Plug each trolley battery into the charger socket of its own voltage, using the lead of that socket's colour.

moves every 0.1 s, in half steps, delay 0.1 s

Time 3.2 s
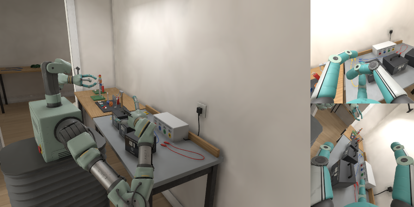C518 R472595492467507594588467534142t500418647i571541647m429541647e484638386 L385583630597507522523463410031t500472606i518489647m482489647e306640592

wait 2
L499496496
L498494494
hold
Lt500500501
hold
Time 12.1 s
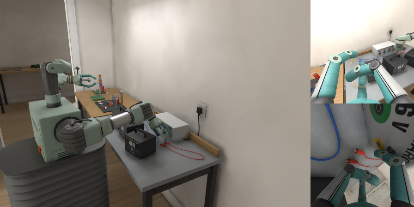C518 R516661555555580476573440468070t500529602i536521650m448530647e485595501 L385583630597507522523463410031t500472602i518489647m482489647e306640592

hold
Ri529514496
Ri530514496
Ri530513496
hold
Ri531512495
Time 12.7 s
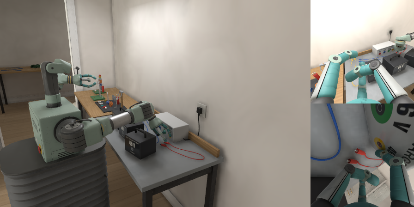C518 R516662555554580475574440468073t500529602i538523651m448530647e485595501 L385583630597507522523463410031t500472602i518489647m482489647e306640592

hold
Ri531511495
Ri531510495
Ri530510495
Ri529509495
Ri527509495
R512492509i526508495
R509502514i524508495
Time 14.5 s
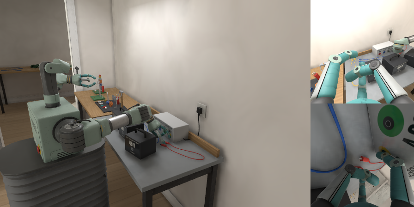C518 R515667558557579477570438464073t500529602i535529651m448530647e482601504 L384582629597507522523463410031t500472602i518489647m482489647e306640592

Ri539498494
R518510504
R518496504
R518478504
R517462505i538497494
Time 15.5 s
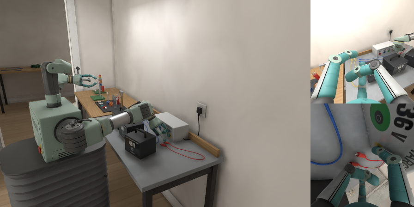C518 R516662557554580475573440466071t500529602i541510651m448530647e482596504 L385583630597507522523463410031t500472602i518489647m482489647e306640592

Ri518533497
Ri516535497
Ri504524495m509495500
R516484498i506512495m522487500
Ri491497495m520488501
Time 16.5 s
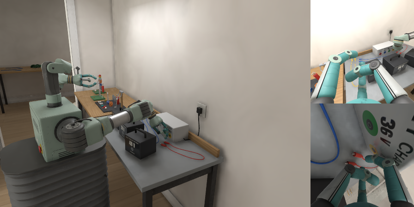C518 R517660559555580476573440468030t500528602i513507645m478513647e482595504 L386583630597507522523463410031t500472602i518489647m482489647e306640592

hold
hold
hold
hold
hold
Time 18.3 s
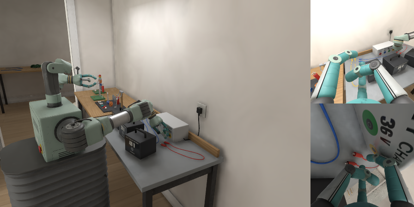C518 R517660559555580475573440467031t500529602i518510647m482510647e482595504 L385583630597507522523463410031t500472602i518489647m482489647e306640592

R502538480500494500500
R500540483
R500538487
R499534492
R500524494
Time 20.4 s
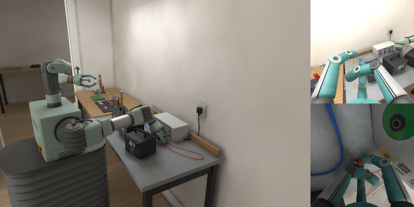C518 R517669556556580477574439469018t500529602i511500642m488502643e484600502 L385583630597507522523463410031t500472602i518489647m482489647e306640592

R498486494
R500474489
R513466470500502500500
R530468451500506500500
R546478431500508500500
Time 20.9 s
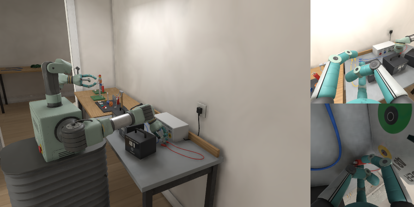C518 R518666554556580477574440469018t500529602i511500642m488502643e485598501 L385583630597507522523463410031t500472602i518489647m482489647e306640592

R556488423501510502500
R554500430500510500500
R545512446500508500500
R530524466
R521528482
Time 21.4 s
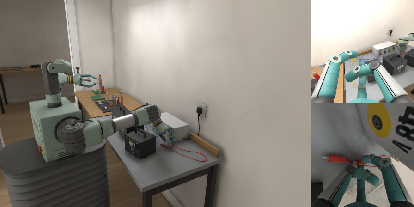C518 R527666542554580474572440465018t500529602i511500642m488502643e493595491 L385583630597507522523463410031t500472602i518489647m482489647e306640592

R512522492
hold
hold
hold
hold
Ri511507499m490506498
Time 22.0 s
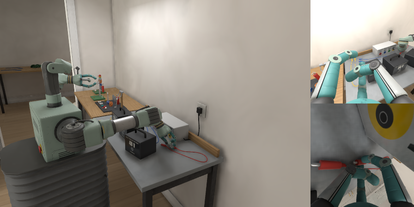C518 R530669541554580473571440465018t500529602i511500641m488502643e494598490 L385583630597507522523463410031t500472602i518489647m482489647e306640592

Ri511506498m489506498
Ri511506498m489506498
Ri513508501m490506500
Ri503505505m499504504
Ri497503505m503502505
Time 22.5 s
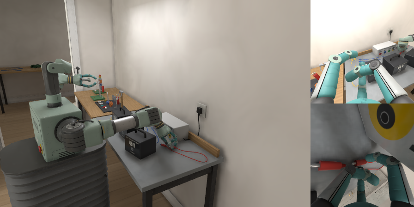C518 R530670541554580473572440465034t500529602i522506639m477508640e494598490 L385583630597507522523463410031t500472602i518489647m482489647e306640592

Ri493500504m506500504
Ri495500503m505499502
Rm503500501
hold
Rm501500501
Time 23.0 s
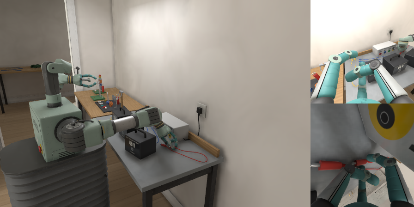C518 R530669541554580473572440465032t500529602i519510646m481510646e494598490 L385583630597507522523463410031t500472602i518489647m482489647e306640592

hold
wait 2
Le510504503
Le527512510
Le544518516
Le556522521
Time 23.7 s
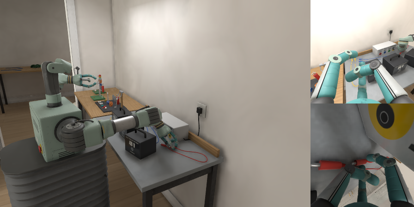C518 R530669541554580473572440465031t500529602i519510646m482510647e494598490 L385583630597507522523463410031t500472602i518489647m482489647e307640592

Le563522522
Le566520524
Le567516523
Le567514521
R499494498 L501496496e560508519
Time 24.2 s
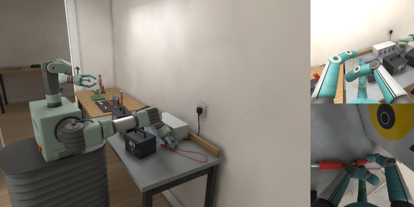C518 R530670541554580473572440465031t500529602i519510646m482510647e494598490 L385583630597507522523463410031t500472602i518489647m482489647e318644596

R499484496 L506500494498496505500
R497470497 L514506491494492513500
R495448493 L523514488491486522500
R494434489500498500500 L532520482487482530500
R493426481500492500500 L540526480483478536500
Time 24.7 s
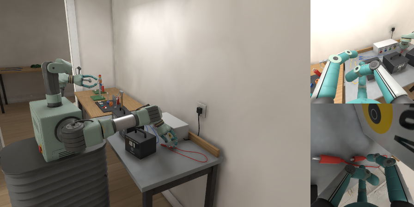C518 R529665541554580473572440465031t500528602i519510646m482510647e494595489 L388584629596515526529462412031t500472602i518489647m482489647e324644599

R492426471501482502500 L543528478482476538500
R491426463501472502500 L547528477480474541500
R490428455501466502500 L547528477480474541500
R490428448501462502500 L548528479480474541500
R490430446500462500500 L544528480482476538500
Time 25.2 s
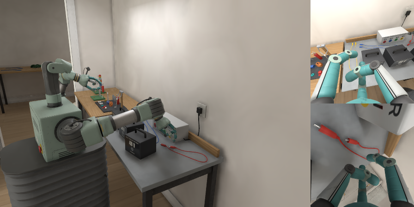C518 R528651535557580482576440476031t500528602i519510646m482510647e498583480 L396591626583542536552462424031t500472602i518489647m482489647e316630602

R490440453500468500500 L536526483484480533500e463374509
R491454461500474500500 L527522486488482525500
R493464467501478502500 L520520491489486523500
R494468470501480502500 L516518492490486519500
R494464466499478503500 L523520492489486523500
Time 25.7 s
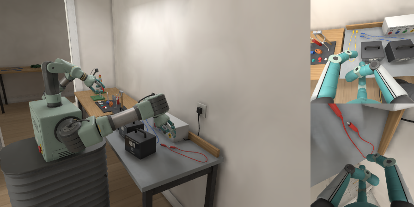C518 R526642528559580493580440491031t500529602i519510646m482510647e502574466 L402596624568561541569468435031t500472602i518489647m482489647e311608605

R491458456498474501500e510480433 L531522487487482528500
R490452446500468500500 L541524484484480533500
R488452436500464500500 L546524480484478538500
R488452430501460502500 L550526478482476540500
R487454426501460502500 L550526478482476540500e600426520
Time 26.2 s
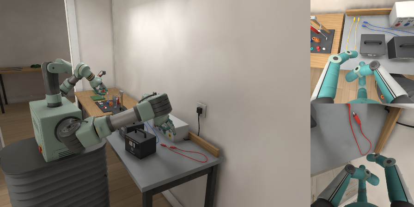C518 R525634520559581505580441507031t500529602i519510646m482510647e504570451 L408602622549577541582477447031t500472602i518489647m482489647e326603611

R484458425501460502500 L550528478482474540500e593416512
R483462421500460500500 L548528481483474542500e591410504
R484466419500458500500 L548528481481474543500e597418500
R483470417498458501500 L549528483481474543500e600424495
R485472414499458503500 L549528483480474541500e602426488
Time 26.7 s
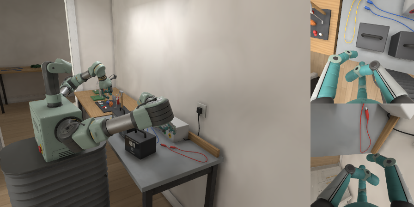C518 R522626505555581520576441529031t500528602i519510646m482510647e504568427 L418609618519591536593495463031t500472602i518489647m482489647e344588614

R483472415501460502500 L549530483482474540500e604432483
R483472415501460502500 L549530483482474540500e606432476
R483472415500460500500 L551528482482474540500e615442470
R483474417500460500500 L552528484480474541500e620444462
R485476422500462500500 L552528484480474541500e625452456
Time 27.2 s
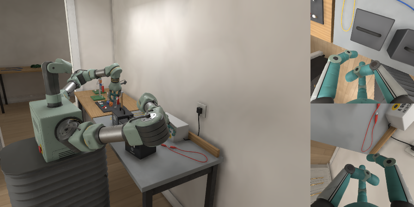C518 R519621490547582534566442548031t500529602i519510646m482510647e498573402 L427615615487596524596518479031t500472602i518489647m482489647e364574610

R487480433501466502500 L550528487480474541500e628462449
R488482447500474500500 L550526487482474540500e631476444
R489488463500482500500 L545524489485478535500e624484442
L537518489488482527500e604492446
R495494491 L525512491491488518500e577496458
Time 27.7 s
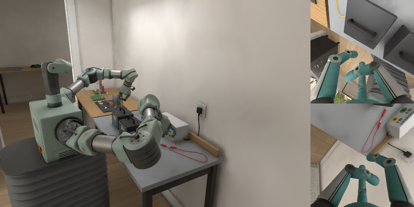C518 R517618479539582543555442560031t500529602i519510646m482510647e491582385 L436620612459591508590542491031t500472602i518489647m482489647e387567601

R497496497498498501500 L511506496495492510500
hold
hold
hold
L497498499
hold
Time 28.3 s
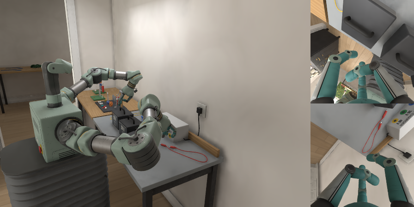C518 R517618478538582543555443561031t500529602i519510646m482510647e490583383 L438622611453588503588547494031t500472602i518489647m482489647e396566596

hold
R496496501
L496500501
hold
R496496501
hold
R496496501 L496498499
hold
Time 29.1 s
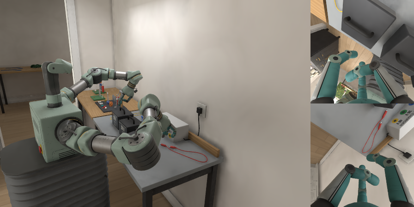C518 R517618478538582542555443561031t500529602i519510646m482510647e490582384 L438622611453588503588547494031t500472602i518489647m482489647e396566596

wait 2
B501500494
B503499483
B505497469
B506496457
B508495446
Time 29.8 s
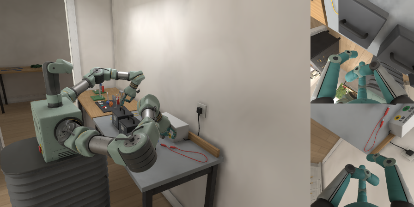C518 R517618472540582541557443559031t500529602i519510646m482510647e487582379 L445622609453588505588547490031t500472602i518489647m482489647e403566595

B509495436
B510494429
B511493425
B512493423
B511493422
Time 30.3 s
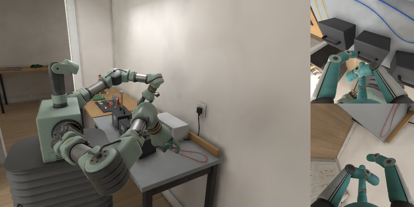C518 R519618440549582530570443543031t500528602i519510646m482510647e468582356 L481622589456588516583547470031t500472602i518489647m482489647e436566586

B511493424
B510494430
B509495438
B507495447
B506496458
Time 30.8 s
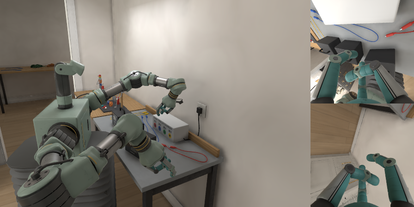C518 R512618404555582517579443523031t500529602i519510646m482510647e440582337 L514622558461588527572547449031t500472602i518489647m482489647e470566567

L497498503 B505498471
B503499484
hold
hold
hold
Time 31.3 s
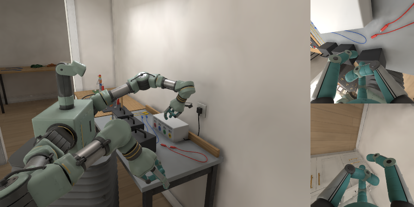C518 R507618392556582511580443516031t500529602i519510646m482510647e429582332 L524622545464588531567547442031t500472602i518489647m482489647e481566559

hold
hold
hold
hold
hold
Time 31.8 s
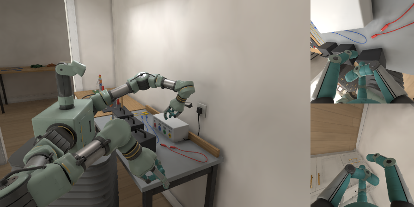C518 R507618392556582511580443516031t500529602i519510646m482510647e429582332 L523622545464588531567547442031t500472602i518489647m482489647e481566559

L502514499499494498500
L507534495499488496500
L518566491496478495500
L527592486495472493500
L533614484495464493500
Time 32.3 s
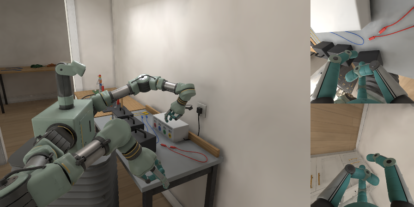C518 R506618392556582511580443516031t500528602i519510646m482510647e429582332 L525628544464589528571546447031t500472602i518489647m482489647e482570559

L536626481495460491500
L534628482495460491500
L530624483495462491500
L521604488
L510580492498484494500
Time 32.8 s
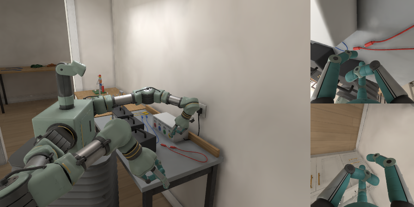C518 R507618392556582511580443516031t500529602i519510646m482510647e429582332 L532652540463591515585540465031t500472602i518489647m482489647e488589557

L503548497
hold
L498508501
hold
hold
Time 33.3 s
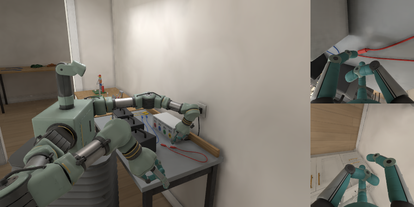C518 R507618392556582511580443516031t500529602i519510646m482510647e429582332 L533660539464592513587539469031t500472602i518489647m482489647e489596556

hold
L496512501500498500500
L496524501500494500500
L496534501
L496536501500494500500
L496536501
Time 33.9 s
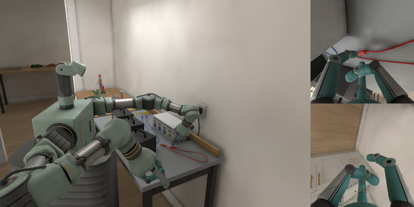C518 R507618392556582511580443516031t500529602i519510646m482510647e429582332 L533663539463592513587539471031t500472602i518489647m482489647e489599556

L496532501
L496522501
hold
hold
hold
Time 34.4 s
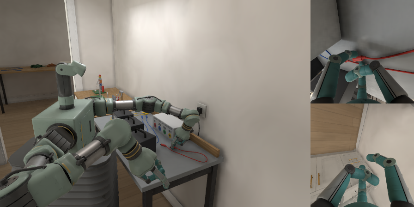C518 R507618392556582511580443516031t500528602i519510646m482510647e429582332 L533669539463592512588539472031t500472602i518489647m482489647e489602555

hold
Li492505500m508505500
Li478513487m522513487
Li477514486m523514486
Li478513484
Li476507483m518506489
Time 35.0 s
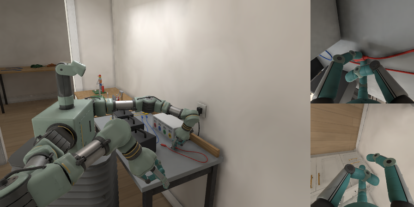C518 R507618392556582511580443516031t500528602i519510646m482510647e429582332 L533669539463592512588539472018t500472602i512499643m488499643e489603555

Li474503483
Li476502485
hold
hold
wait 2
L496482501
